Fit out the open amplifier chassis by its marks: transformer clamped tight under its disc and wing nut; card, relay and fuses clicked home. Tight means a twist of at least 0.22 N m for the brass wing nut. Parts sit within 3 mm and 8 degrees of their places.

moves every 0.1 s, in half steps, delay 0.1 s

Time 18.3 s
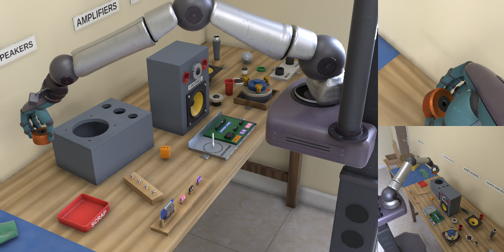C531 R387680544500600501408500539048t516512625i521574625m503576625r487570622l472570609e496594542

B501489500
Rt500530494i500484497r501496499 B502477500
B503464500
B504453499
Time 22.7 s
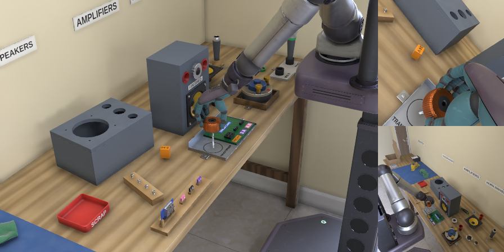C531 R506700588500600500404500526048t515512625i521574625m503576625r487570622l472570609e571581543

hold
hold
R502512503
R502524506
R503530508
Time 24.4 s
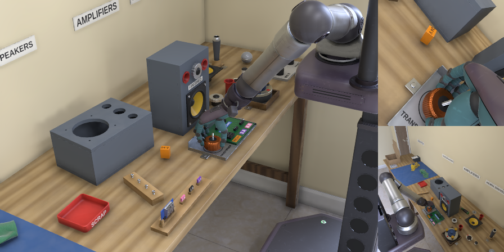C531 R506719589500600500404500526048t515512625i521574625m503576625r487569622l472570609e564603535

hold
hold
R501506502t499523496i499488498m501491498r501498499
Rt500508499i500496499m500497499r500499500
Rt500499500i500501500m500501500r500501500l500501500
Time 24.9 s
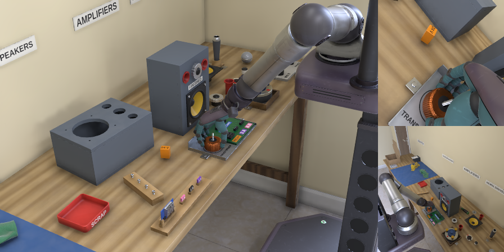C531 R506719589500600500404500526048t515512625i521574625m504576625r487569621l472570609e565603534

R503502500t500497500i500504500m500504500r500503500l500504500
R503492500t500496500i500506500m500505500r500506500l500506500
R503476500t500492500i500514500m500511500r500516500l501517500
R503452500t500496500i500511500m500508500r500516500l501514500
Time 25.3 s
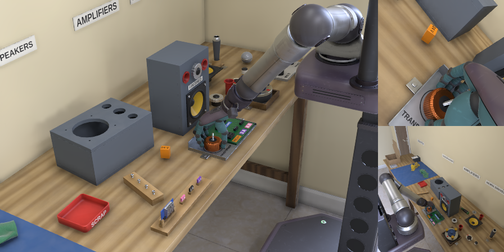C531 R506719589500600500404500526055t515508624i521577625m504580625r487572621l472574609e564603535

R501434502t500499500i500507500
R501430502t500503500r500504500l500504499
R502438503i499500500e520430525
R501458502
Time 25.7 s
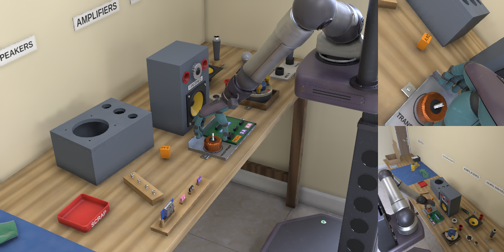C531 R506709589500600500404500526067t515505624i522588625m504587625r487588622l473589609e567589539

R503478500
hold
hold
hold
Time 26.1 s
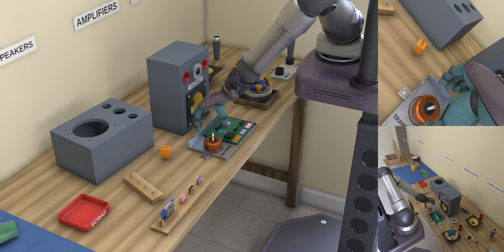C531 R506705589500600500404500526066t515506624i521588625m504587625r487588622l472590609e568587540

hold
hold
hold
R500500500
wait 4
Rt500498500i500502500m500495499r500499500
Rt500493500i498508500m501478490r500484496l501492502
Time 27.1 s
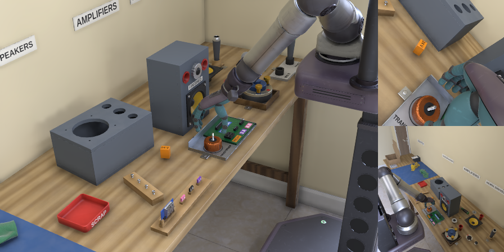C531 R506705589500600500404500526066t515506624i521588625m504586625r487588622l472590609e568587540

Rt500486500i496514500m501463472r501460479l504470498
Rt500484498i495515498m502464459r502455455l507450476
Ri498509498m500479461r503471452l505459456
Ri496506498m500491480r502491467l502481456
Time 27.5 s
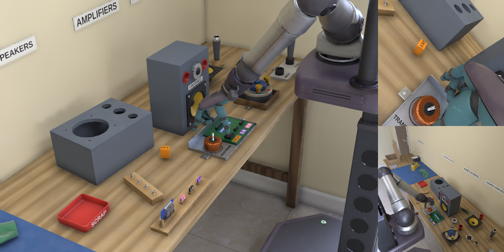C531 R506705589500600500404500526068t515491624i518601626m505548591r489543589l478547598e568587540

Rl500499473
Rt500499500m500500496r500500495
Rr500500498l501501496
hold
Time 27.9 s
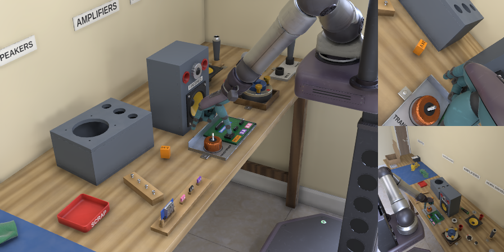C531 R506705589500600500404500526072t515488623i516605624m506544577r490540567l478539561e568587540

hold
R506470508t500511502i500490502
R510444518500498500500t500516501i499483500
R527432549500494500500t500516498i500485498
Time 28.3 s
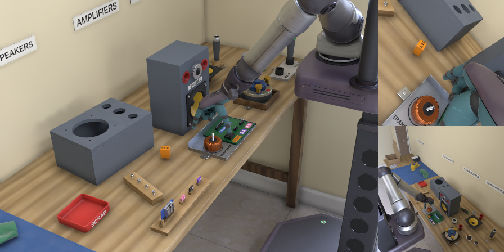C531 R506703589500600500404500526064t515493624i516600625m506544575r490540566l479539560e568586541

R543442582500490500500t500512493i500489491e492448547
R557460609500486500500t500512485i501488483e462478544
R562476620500484500500t501510485i501489485e435504543
R566488625500482500500t501511489i501490491e409520552
